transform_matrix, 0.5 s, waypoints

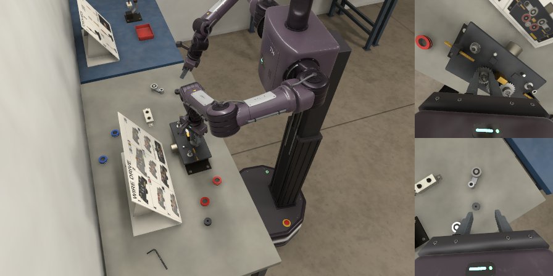R 408 -416 121, 41 -15 -90, -35 -94 0, 50. L 425 12 91, 0 0 -100, 61 -80 1, 21. Base. Camera 551 924 1224, -12 -62 -77, -98 20 0
right matrix: 0.844 -0.346 0.410 0.408 -0.309 -0.938 -0.154 -0.416 0.438 0.003 -0.899 0.121; gripper: 0.050
left matrix: 0.795 0.606 0.003 0.425 0.606 -0.795 -0.005 0.012 -0.001 0.006 -1.000 0.091; gripper: 0.021
base: 0.000 0.000 0.000

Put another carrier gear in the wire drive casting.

right matrix: 0.845 -0.346 0.408 0.408 -0.310 -0.938 -0.154 -0.416 0.436 0.004 -0.900 0.121
left matrix: 0.795 0.606 -0.007 0.425 0.606 -0.795 -0.002 0.013 -0.007 -0.002 -1.000 0.089; gripper: 0.036
